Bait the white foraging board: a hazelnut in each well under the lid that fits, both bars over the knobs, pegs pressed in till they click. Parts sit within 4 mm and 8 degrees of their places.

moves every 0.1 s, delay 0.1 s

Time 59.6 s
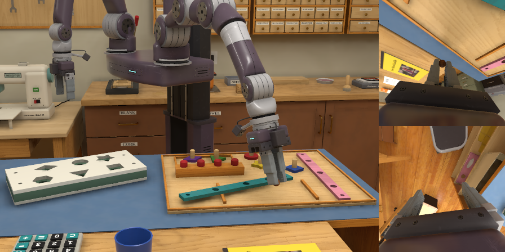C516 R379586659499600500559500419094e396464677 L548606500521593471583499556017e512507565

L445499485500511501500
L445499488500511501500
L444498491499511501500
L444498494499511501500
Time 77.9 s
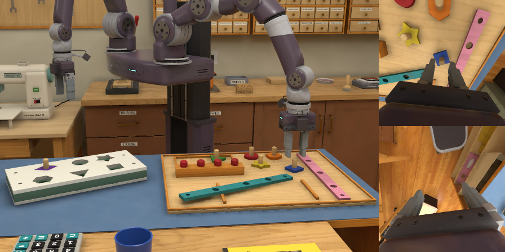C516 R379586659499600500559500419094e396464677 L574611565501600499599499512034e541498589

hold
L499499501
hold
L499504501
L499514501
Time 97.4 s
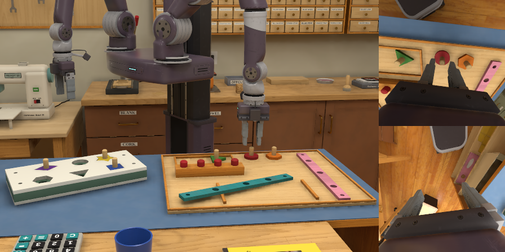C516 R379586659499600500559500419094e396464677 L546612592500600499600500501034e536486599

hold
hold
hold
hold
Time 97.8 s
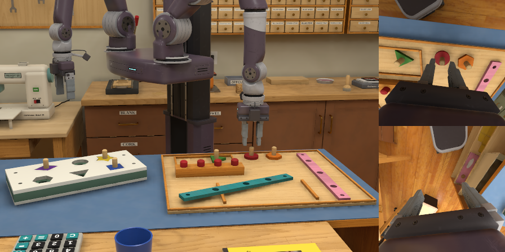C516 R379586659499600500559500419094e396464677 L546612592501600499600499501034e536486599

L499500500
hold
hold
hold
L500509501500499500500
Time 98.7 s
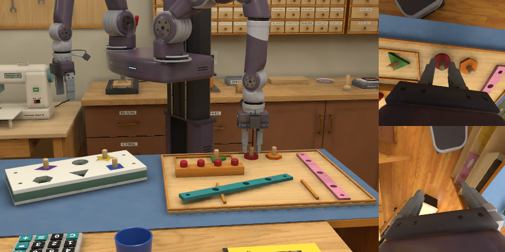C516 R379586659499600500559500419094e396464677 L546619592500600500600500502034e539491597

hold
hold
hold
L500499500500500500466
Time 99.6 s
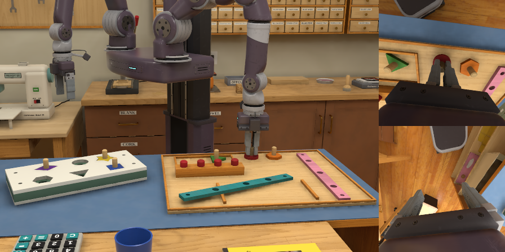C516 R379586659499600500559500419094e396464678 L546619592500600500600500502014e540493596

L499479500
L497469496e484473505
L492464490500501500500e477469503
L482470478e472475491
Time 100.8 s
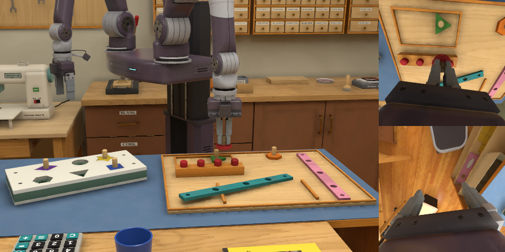C516 R379586659499600500559500419094e397464678 L518601562501600500600499496014e509477580

L453500474499503501500
L452499478499503501500
L450499481499502501500
L448500485500502501500
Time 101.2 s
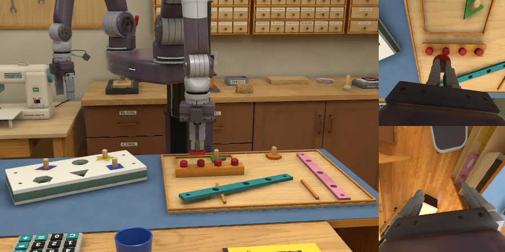C516 R379586659499600500559500419094e397464678 L498601550501600500600499493014e493478573

L447500489500503501500
L447499493
L446499497499502501500
L446500501500503501500
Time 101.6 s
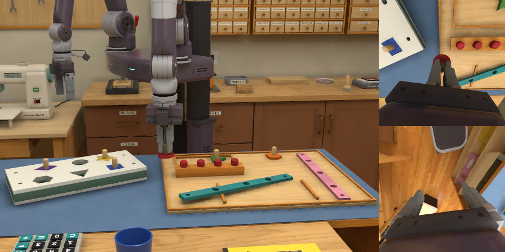C516 R379586659499600500559500419094e397464678 L475601545501600500599499490014e477479571

L446500504500503501500
L447499508
L447499512500502501500
L448500514500503501500
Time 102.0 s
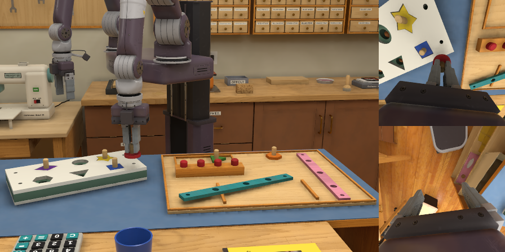C516 R379586659499600500559500419094e397464678 L452601546501600500599499487014e461480573

L448501517500503501500
L449502519
L451503520500502502500
L457507520500503502500
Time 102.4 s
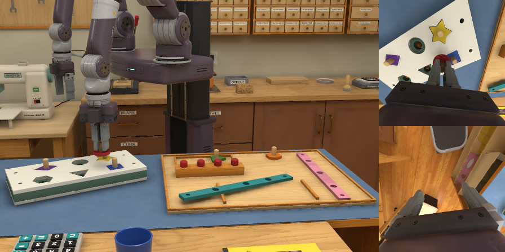C516 R379586659499600500559500419094e397464678 L430602552501600499599499483014e446482579

L465511518500502501500
L479515512
L491516505
L498511502
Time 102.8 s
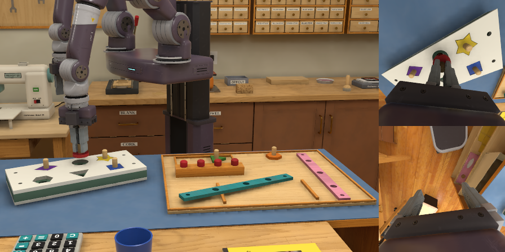C516 R379586659499600500559500419094e397464678 L415607559500600499598500481014e435487583

hold
hold
hold
hold
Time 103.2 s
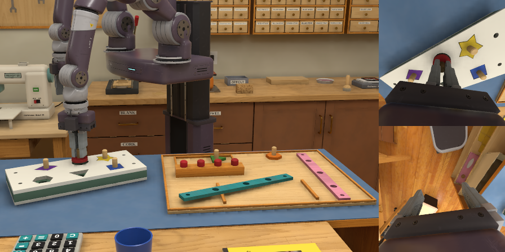C516 R379586659499600500559500419094e397464678 L414610560499600499598500481014e434489582

hold
L501499501
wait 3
L501500501
L501501501
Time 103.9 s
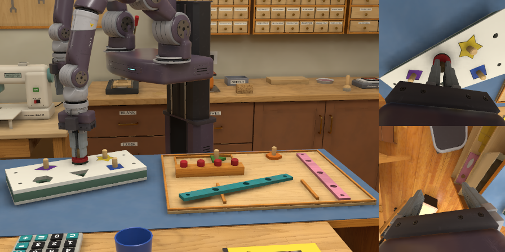C516 R379586659499600500559500419094e397464678 L414610560499600499598500481014e435489582

L501503500501501500500
L501505500
L501507501500500500500
L501506501
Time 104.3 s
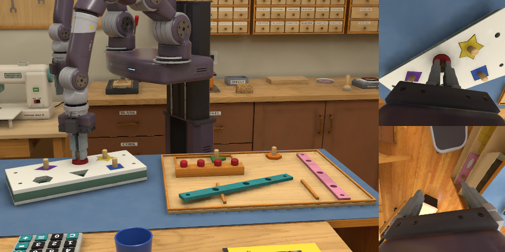C516 R379586659499600500559500419094e397464678 L414612560500600500598500480014e434491581

L500503501
hold
hold
hold
L501499501500500500521
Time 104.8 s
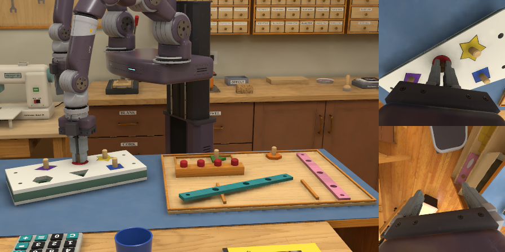C516 R379586659499600500559500419094e397464678 L414613560500600500598500480014e434492581

hold
hold
hold
L501494501
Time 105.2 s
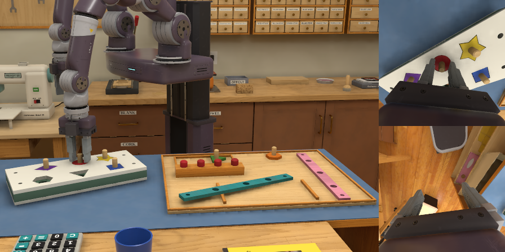C516 R379586659499600500559500419094e397464678 L414613560500600500598500480035e434492581

L502484500
L511480497500498500500
L528484493500495500500
L541490490500493500500
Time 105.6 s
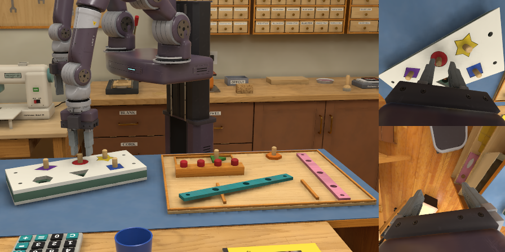C516 R379586659500600500559500419094e397464678 L418607558499600500598501482035e436488582

L548494489500492500500
L551496490500492500500
L552498494500492499500
L553499497500491499500
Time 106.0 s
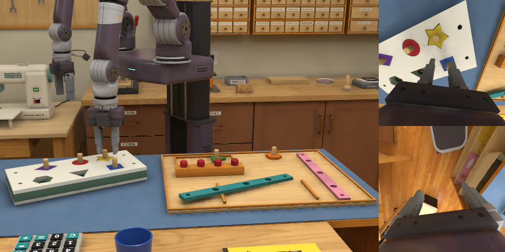C516 R379586659500600500559500419094e397464678 L436605554499600500600501492035e449483577

L553499500500491499500
L553499504500492499500
L552499508499492499500
L551499512499491499500
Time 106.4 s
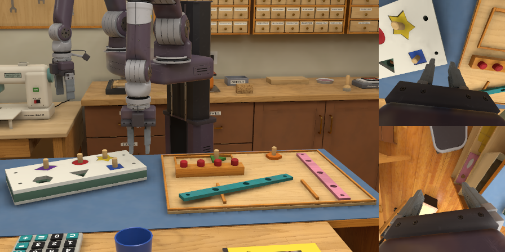C516 R379586659500600500559500419094e397464678 L462605554499600500600501507035e465481573

L551499515500491499500
L550500519500491499500
Re500500501 L548500523500491499500e539497500
L546499526500492499500
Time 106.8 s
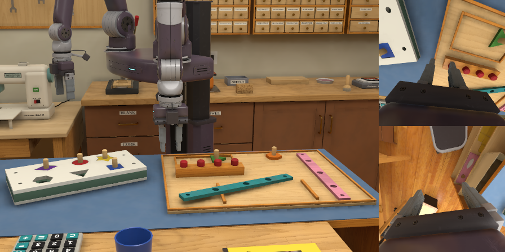C516 R379586659500600500559500419094e396464678 L484605560500600499598500520035e482479573

L544499529500492500500
Re498499497 L543500531500491500500e539500523
L541500532500491499500e537501527
L537503533500492499500
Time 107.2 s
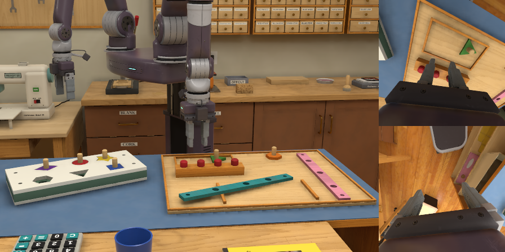C516 R379586659500600500559500419094e396464678 L503606573500600499595501532035e500479577

L532506532500493499500
L523511526501494499500
L513515516501496499500
L506512507
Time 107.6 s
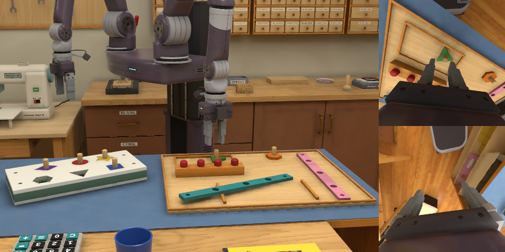C516 R379586659499600500559500419094e396464678 L516609585500600500591500541035e514481586

L501506503
hold
L499499501
hold
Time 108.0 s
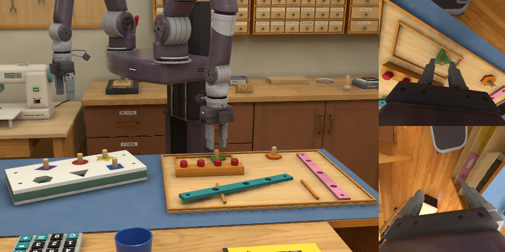C516 R379586659499600500559500419094e396464678 L517612586501600500591499542035e517485585

L500504501
L500514501499500500500
L500518500
L500515500
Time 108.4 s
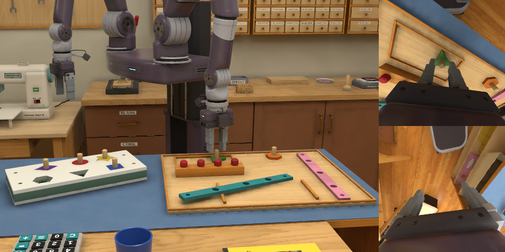C516 R379586659499600500559500419094e396464678 L517616586501600499591500542035e518488584

L500509501
hold
hold
hold
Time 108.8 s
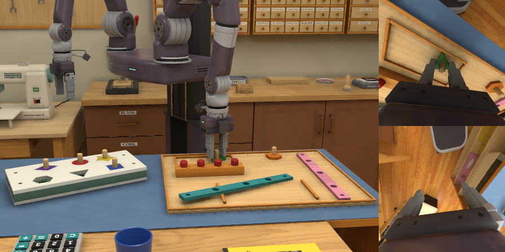C516 R379586659499600500559500419094e396464678 L517620586501600499591500542035e519493583

hold
L500499501500500500466
hold
hold
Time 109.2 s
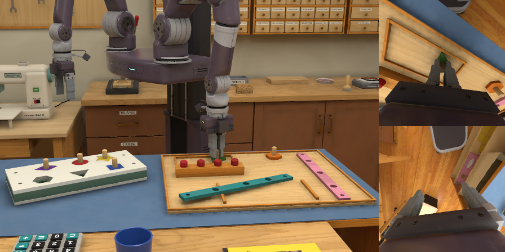C516 R379586659499600500559500419094e396464678 L517619586501600499591500542014e519493583

hold
L499494500
L499485500
L498475499
